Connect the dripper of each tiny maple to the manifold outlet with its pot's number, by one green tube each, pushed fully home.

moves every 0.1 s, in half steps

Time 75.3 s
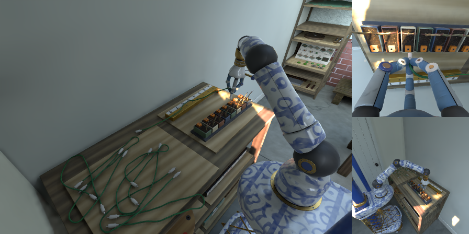C539 R574635477491600499404491473002t500490648i506504648m491503647e567558398

R501526494513500487500
R502518498507500491500
R500512502
R498508502
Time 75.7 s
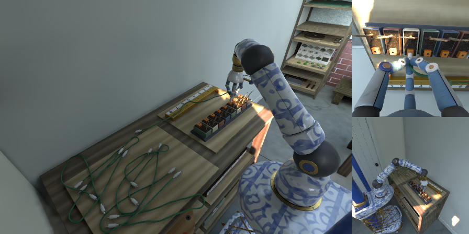C539 R575639477497600505404499473002t500490648i506504648m491503647e563557395

R496506502
R496506502
R498510502
R500516502498500498500
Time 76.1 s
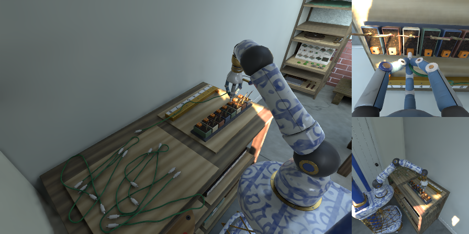C539 R574640477498600505404499473002t500490647i506504648m491503647e563558396

R500522500494500497500e491520513
R500524500494500497500e491522515
R500522502494500497500t500511494i486491491m514494492e495520512
R500522500494500499500t500507497i490494495m510497496e497518512
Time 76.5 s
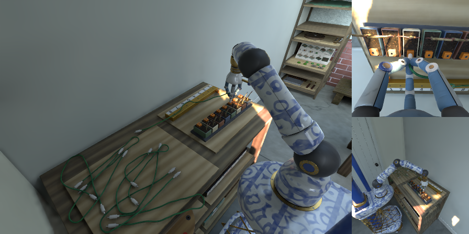C539 R574642477500600502404501473001t500490647i506504647m491503647e562561398

hold
Rt500507497
hold
hold
R500522500
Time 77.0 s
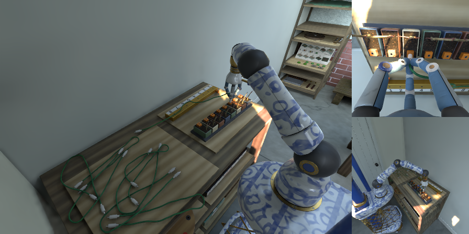C539 R574642477500600501404500473002t500490647i506505647m491503647e562562398

R500526498
R500530498
R500526500
R500528500
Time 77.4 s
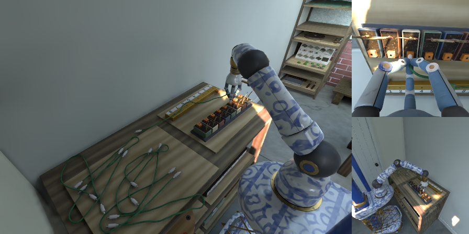C539 R574644477500600501404500473002t500490647i506505647m491503647e562562398

R500530500i489492494m511496494
R498530500t500508497i488492494m512495494
Rt500509496i487491493m513494493
Rt500510495i486490492m514494492
Ri485490492m515493491
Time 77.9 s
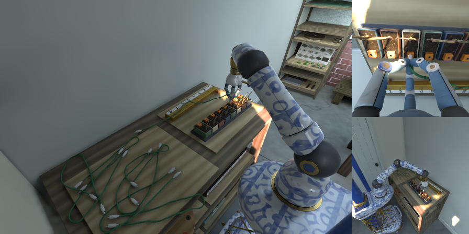C539 R574644477500600502404500473001t500491646i506505647m491503647e562562398

Rt500511495i484489491m516493491
Rt500512494m517492490
R500526500
R500510500
R500494500
R500492500t500511495i485490491m515494491
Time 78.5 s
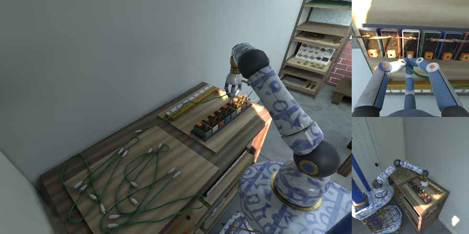C539 R574643477500600501404500473001t500490647i506504647m491503647e562561398

R500494500t500509496i488492493m512495493
Rt500510495i487491492m513495492
Rt500510496i487492493m513495493
Rt500507497i491494495m509498495
hold
Ri491494495
R500502500t500502498i497497497m504500497
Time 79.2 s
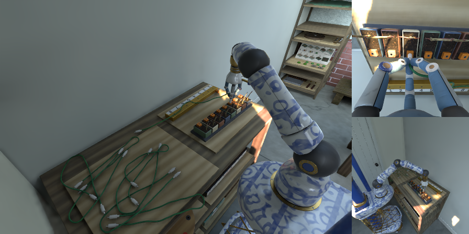C539 R574642477500600500404500473002t500490647i506505647m491503647e563561398

R500506500t500493499i507503499m495505499
R500504500t500487499i514507499m489509499
R500500500t500486500i515508500m488509500
R500494500t500492500m491506501
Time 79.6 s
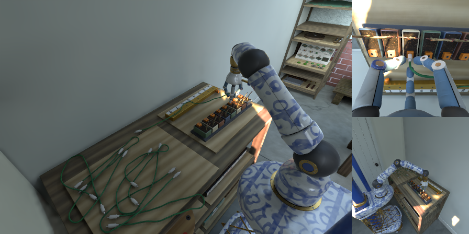C539 R574643477500600500404500473024t500478646i517510646m483510646e562561398

R500490500i505503500
R500478500i501501500
R500462500
R502440500
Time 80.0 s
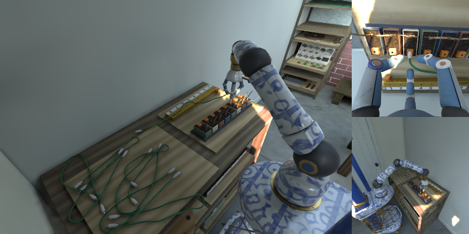C539 R574639477500600501404500473033t500476646i521512646m479512647e563560397

R502424500e509484491
R500420498e509486493
R498430498e510488497
R500448500
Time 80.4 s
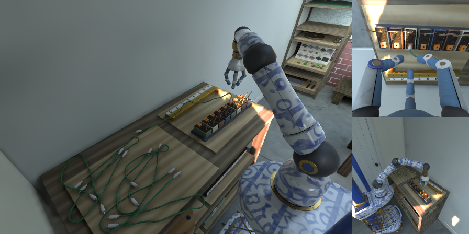C539 R574622477500600501404500473032t500476646i521512646m479512647e566556395

R502468500
R500486500
hold
hold
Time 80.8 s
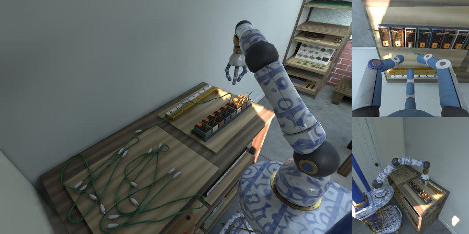C539 R574618477500600500404500473032t500476646i521512646m479512647e567555395

R500500500
B500501500
B500506500
B500517500
B500529500
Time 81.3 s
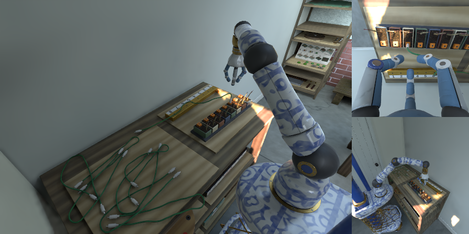C539 R571618474500600500404500473032t500476646i521512646m479512647e565555393

B499539500
B499546500
B499549500
B499550500
